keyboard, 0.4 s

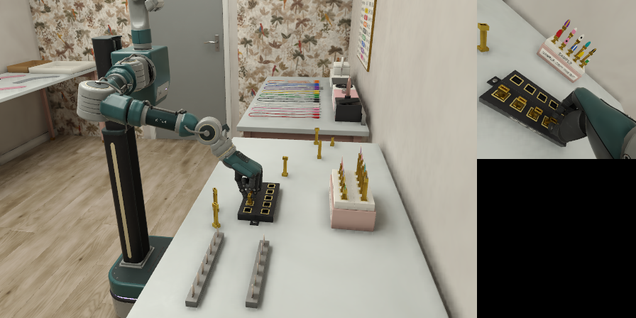R 22 528 999, 3 100 -2, 98 -3 -21, 2, tips 15 34 125, 16 57 126, 7 44 70, -10 41 62, -21 39 56. Base. Camera 579, -1 39 92, 100 2 0

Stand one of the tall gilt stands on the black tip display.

> d8 r19 w11 z10 thumb 0 -4 0 index -1 7 0 middle 0 0 2 ring 0 0 1 little 0 0 2
